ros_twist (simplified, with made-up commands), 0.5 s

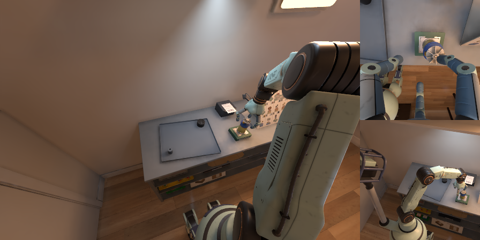R 385 -335 981, 0 -1 -100, -48 -88 0, 80, tips 0 -48 146, 42 24 147, -42 24 147. Base. Camera 48 187 1515, 64 -20 -74, -30 -95 0

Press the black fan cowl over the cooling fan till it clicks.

twist: {linear: {x: 0.000, y: 0.000, z: 0.000}, angular: {x: 0.00, y: 0.00, z: 0.00}}
gripper: {position: 0.142}
thumb: {thumb_x: 0.000, thumb_y: -0.064, thumb_z: 0.002}
index: {index_x: 0.057, index_y: 0.034, index_z: 0.000}
middle: {middle_x: -0.058, middle_y: 0.034, middle_z: 0.000}
cmd_vel: {linear: {x: 0.000, y: 0.000}, angular: {z: 0.000}}
